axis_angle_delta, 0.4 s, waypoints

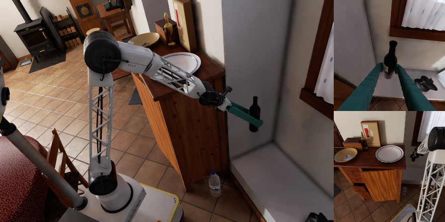R 682 -676 832, 46 -50 -74, -74 -67 0, 61. Camera -309 -806 1800, 62 45 -64, 42 -88 -21

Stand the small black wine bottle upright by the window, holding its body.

position: -1.4 -5.5 -14.1; rotation: 0.09 0.01 -1.00 2.6; gripper: 4.1
